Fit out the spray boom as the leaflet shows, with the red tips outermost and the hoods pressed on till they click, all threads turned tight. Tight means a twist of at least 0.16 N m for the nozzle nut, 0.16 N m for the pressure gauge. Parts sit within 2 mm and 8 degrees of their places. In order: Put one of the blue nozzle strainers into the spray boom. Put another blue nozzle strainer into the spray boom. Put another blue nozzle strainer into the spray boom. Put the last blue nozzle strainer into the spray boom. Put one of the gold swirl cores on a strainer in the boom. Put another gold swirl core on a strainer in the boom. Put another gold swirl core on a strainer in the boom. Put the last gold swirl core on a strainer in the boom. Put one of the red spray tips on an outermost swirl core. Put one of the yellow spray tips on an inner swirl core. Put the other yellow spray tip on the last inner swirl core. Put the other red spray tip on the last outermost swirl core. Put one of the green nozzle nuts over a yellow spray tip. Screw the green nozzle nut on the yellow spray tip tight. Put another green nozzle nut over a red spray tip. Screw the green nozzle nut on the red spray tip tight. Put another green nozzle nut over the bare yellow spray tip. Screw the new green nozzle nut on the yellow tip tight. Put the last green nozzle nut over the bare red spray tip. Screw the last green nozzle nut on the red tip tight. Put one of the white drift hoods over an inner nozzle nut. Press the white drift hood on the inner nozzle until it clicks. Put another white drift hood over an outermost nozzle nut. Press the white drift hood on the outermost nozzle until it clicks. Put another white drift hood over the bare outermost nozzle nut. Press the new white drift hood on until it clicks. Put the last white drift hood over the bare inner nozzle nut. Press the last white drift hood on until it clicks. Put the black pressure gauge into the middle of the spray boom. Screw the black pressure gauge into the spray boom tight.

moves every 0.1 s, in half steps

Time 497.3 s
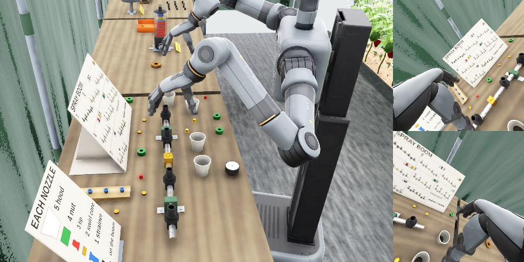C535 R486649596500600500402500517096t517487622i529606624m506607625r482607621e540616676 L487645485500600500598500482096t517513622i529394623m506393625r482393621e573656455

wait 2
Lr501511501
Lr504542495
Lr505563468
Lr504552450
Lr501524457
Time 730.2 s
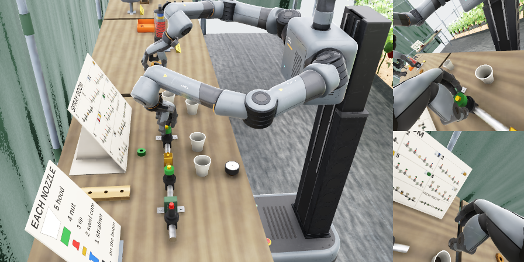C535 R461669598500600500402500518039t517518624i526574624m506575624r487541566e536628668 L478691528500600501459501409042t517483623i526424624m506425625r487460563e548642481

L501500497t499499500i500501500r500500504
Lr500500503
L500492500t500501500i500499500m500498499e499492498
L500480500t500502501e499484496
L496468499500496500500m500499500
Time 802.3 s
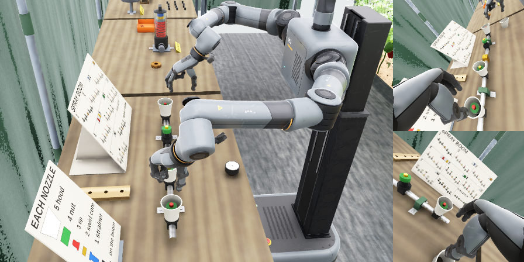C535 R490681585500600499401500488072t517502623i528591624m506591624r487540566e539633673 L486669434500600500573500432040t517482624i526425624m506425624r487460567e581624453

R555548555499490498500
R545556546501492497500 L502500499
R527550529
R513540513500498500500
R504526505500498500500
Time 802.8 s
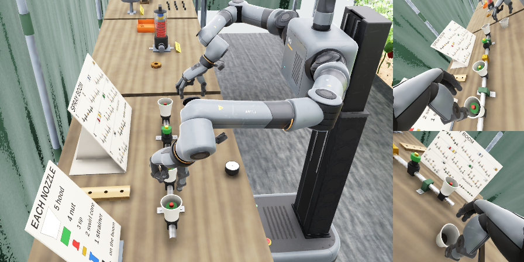C535 R499694593501600499401500483072t517502623i528591624m506591624r487540566e549634684 L487669433500600500573500432040t517482624i526425624m506425624r487460567e581624453

R500512500
R500504500
hold
L498500501
L498500501
hold
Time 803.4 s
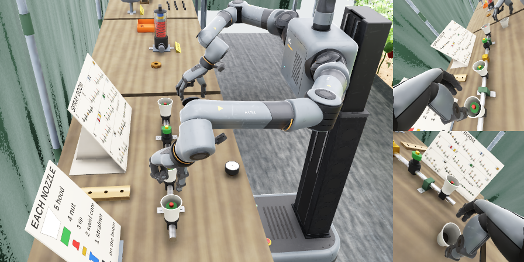C535 R499695593501600499401501483072t517502623i528591624m506591624r487540566e549635684 L486669433500600500573500432040t517482624i526425624m506425624r487460567e581624453

hold
R501516502t500504500i500498500m500499500
R500530500t500508500i500495500m500497500r500500499
R500536500500502500500t500503500i500498500m500499500r500500501
R498532501i500499500m500498500
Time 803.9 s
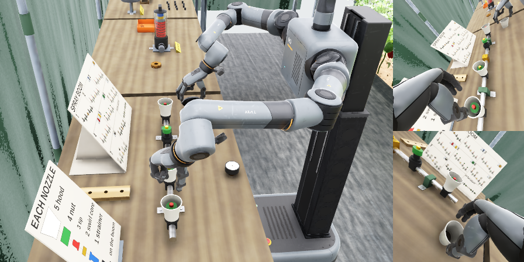C535 R499700593501600499401501484064t517507623i527587624m506589624r487540566e549637683 L486669433500600500573500432040t517482624i526425624m506425624r487460567e581624453

R500524500r500500501
R502514499
hold
hold
Rt500504500i500496500m500497500
Rt500506500i499494500m500495500
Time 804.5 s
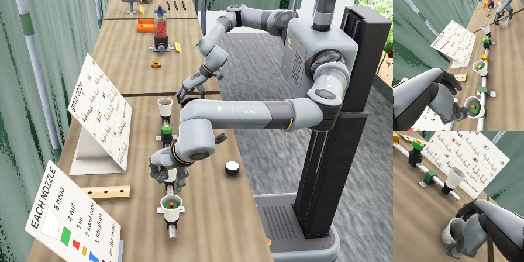C535 R499704593501600499401501484064t517506623i527587624m506588624r487540567e549639683 L486669433500600500573500432040t517482624i526425624m506425624r487460567e581624453

Rt500506500i499494500m500495500
Rt500505500i499494500m500495500
Rt500505500i499495500m500495500
Ri500495500m500495500
Rt500499500i500500501m500495500
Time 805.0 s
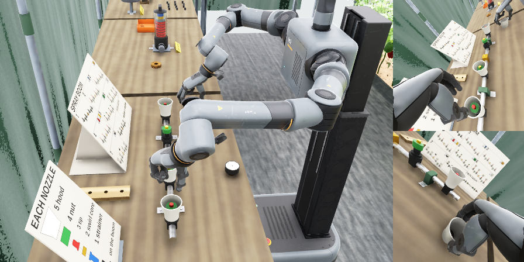C535 R499704593501600499401501484049t517513623i526579624m506580624r487540567e549639683 L486669433500600500573500432040t517482624i526425624m506425624r487460567e581624453

Ri500501500m500499500
Rt500505500i500498500m500499500r500500499
Rt500512499i500495499m500498499r500500497
Rt501515498i499493499m500495499
Rt501513499r500500497
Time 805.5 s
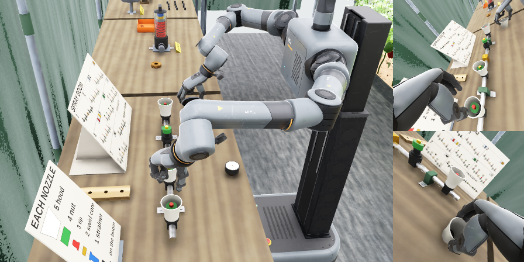C535 R499704593501600499401501484047t517515623i526578624m506579624r487540564e549639683 L486669433500600500573500432040t517482624i526425624m506425624r487460567e581624453

Rt501513499i499492500m500493499r500500497
Rr500500497
Ri499492499r500500497
R500498500r500500497
R500488500
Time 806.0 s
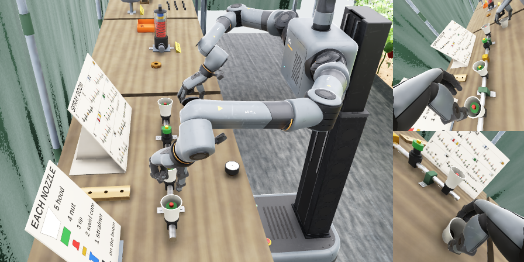C535 R499703593501600499401501484047t517514624i526577625m506578624r487540560e549639683 L486669433500600500573500432040t517482624i526425624m506425624r487460567e581624453

R500474500r500501497
R499454496
R496436489
R490422472500498500500r500501499
R485420455
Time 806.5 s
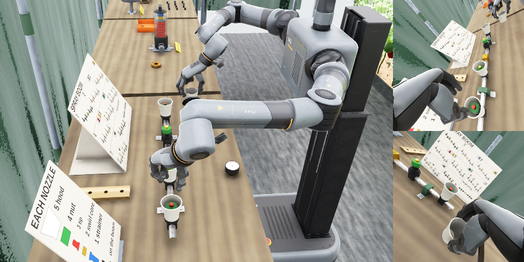C535 R497687589500600499401500483047t517514624i526577625m506578624r487542557e547634681 L486669434500600500573500432040t517482624i526425624m506425624r487460567e581624453

R479426439
R478436429500498500500
R477448419 L501500497
R474456416500498500500 L502500499
R473466414500496500500
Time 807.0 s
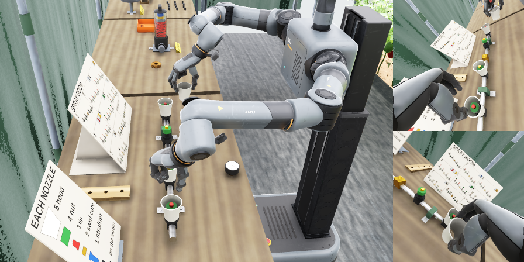C535 R491672568501600499402501481047t517514624i526577625m506578624r487542557e533631664 L487669433500600500573500432040t517482624i526425624m506425624r487460567e581624453

R472472412
R472480410
R470484407499498503500
R470490407499496503500e480500410
R473496408e488500409
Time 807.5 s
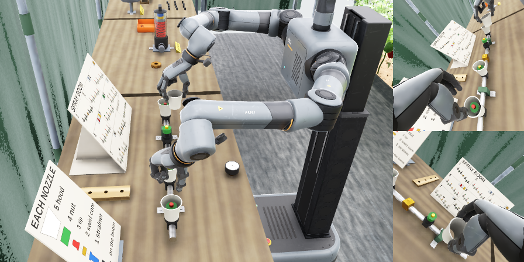C535 R483667543501600500402501479047t517514624i526577625m506578624r487542557e525629639 L486669433500600500573500432040t517482624i526425624m506425624r487460567e581624453

R472504410500498500500e492500408
R474510416e498504414
R481518437499498503500e502504438
R487520462e503506465
R492516484
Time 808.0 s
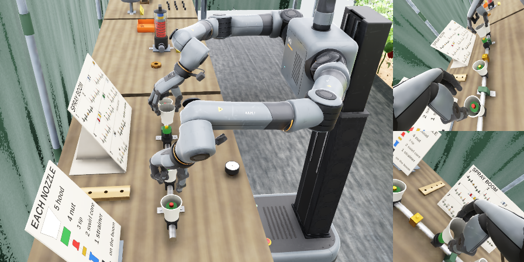C535 R478671525501600500403501477047t517514624i526577625m506578624r487542557e525630619 L487669433500600500573500432040t517482624i526425624m506425624r487460567e581624453

R497510497498500501500t502514498i499494499r500501500
hold
R501502502
hold
hold
hold
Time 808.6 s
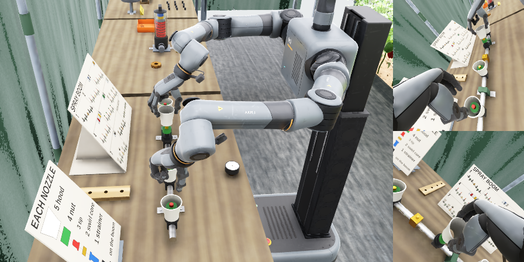C535 R478672525501600500403500477046t517515624i526578625m506578624r486543557e525630618 L486669433500600500573500432040t517482624i526425624m506425624r487460567e581624453

R501518502
R501536502
R500544500
R500540500
R500536500
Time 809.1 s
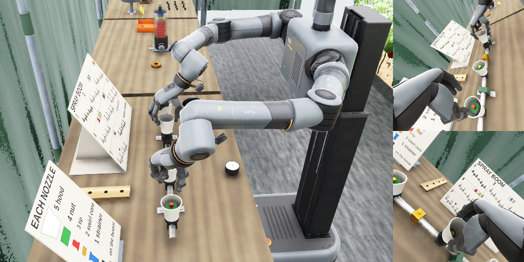C535 R477682525501600500403501477046t517515624i526578625m506578624r486543557e525634619 L486669433500600500573500432040t517482624i526425624m506425624r487460567e581624453

R501532502
R501526502
R501524502
R500514500
R500504500t501510499i500495500m500495499
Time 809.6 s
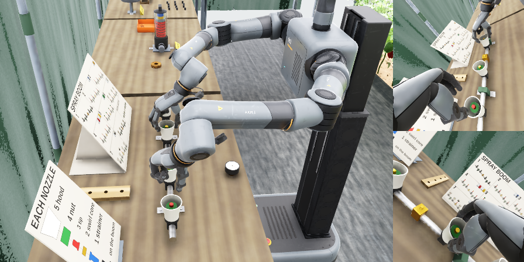C535 R477688525501600500403501477046t517515624i526578625m506578624r486543557e525637619 L486669433500600500573500432040t517482624i526425624m506425624r487460567e581624453

Rt500503500i500498500m500498500
Rt500499500i500501500m500501500
Rt500499500i500501500m500501500
Rt500499500i500502500m500502500
Rt500498500i500502500m500502500
Rt500494500i501506500m500506500r500499501
Rm500506500r500499505
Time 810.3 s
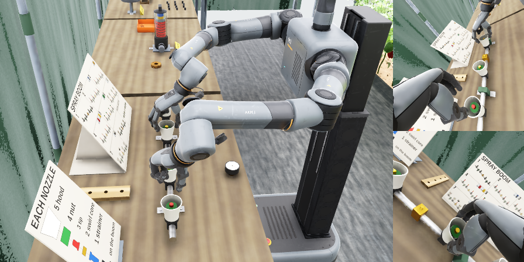C535 R477687525501600500403500477054t517511624i527582625m506582625r486543557e525637619 L486669433500600500573500432040t517482624i526425624m506425624r487460567e581624453

Rr500497507
Rr500498507
R500498500r500499505
R500486500
R499474503
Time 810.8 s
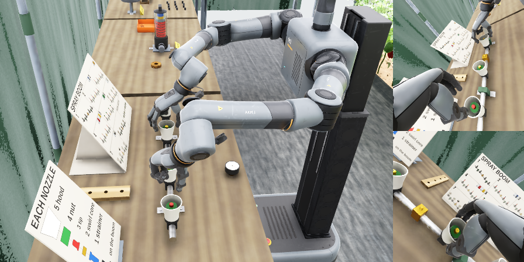C535 R477686525501600500403500477062t517507624i527586625m506586625r487540566e525636619 L486669433500600500573500432040t517482624i526425624m506425624r487460567e581624453

R499472503r500500501
R499478503
R499486503
hold
hold
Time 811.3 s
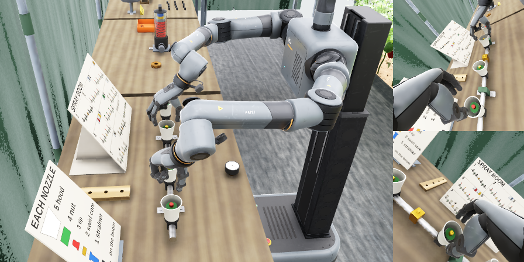C535 R477681526501600500403500477063t517507624i527586625m506586625r487540567e525634619 L486669433500600500573500432040t517482624i526425624m506425624r487460567e581624453

Rt500503500i500497500m500497500
Rt500508500i499492500m500492500
Rt500501500i500499500m500499500
Rt500505500i500498500m500498500r500500499
Rt500501500i500498500m500498500r500500501
Rt500504500i500495500m500495500r500500501
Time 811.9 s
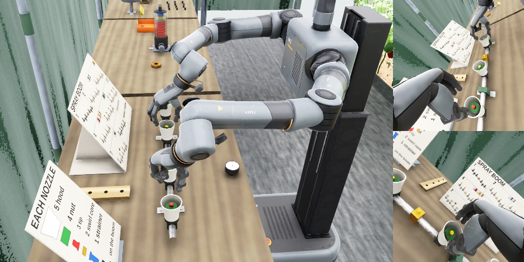C535 R477681526501600500403500477052t517513624i527581625m506582625r487540566e525634619 L486669433500600500573500432040t517482624i526425624m506425624r487460567e581624453

Rt500504500i500495500m500495500
Rt500504500i500496500m500495500
Rt500504500r500500499
Rt500504499i500497499m500497499
Rt500501500i500499500m500499500
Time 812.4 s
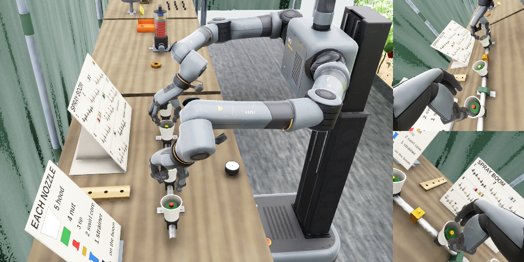C535 R477681526501600500403500477039t517519623i526574624m506574624r487540567e525634619 L486669433500600500573500432040t517482624i526425624m506425624r487460567e581624453

Rt500501500
Rm500501500
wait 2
R500510500
R500520500
R500522500
R503530501m500500501 L498500501
